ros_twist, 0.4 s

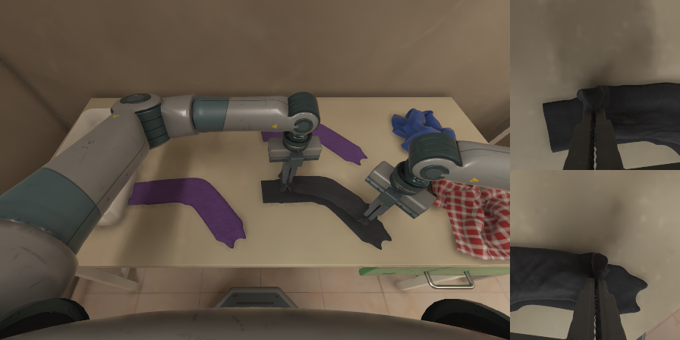R 383 -327 843, 1 0 -100, -78 -63 -1, 3. L 500 -101 843, 1 0 -100, 6 -100 0, 4. Base. Head 0 55. Camera 127 -3 1423, 57 0 -82, 0 -100 0

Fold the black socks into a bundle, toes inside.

right_twist: {linear: {x: -0.032, y: 0.018, z: -0.036}, angular: {x: 0.00, y: 0.00, z: 0.00}}
right_gripper: {position: 0.002}
left_twist: {linear: {x: -0.033, y: 0.017, z: -0.036}, angular: {x: 0.00, y: 0.00, z: 0.00}}
left_gripper: {position: 0.002}
cmd_vel: {linear: {x: 0.000, y: 0.000}, angular: {z: 0.000}}
head: {pan: 0.00, tilt: 0.00}
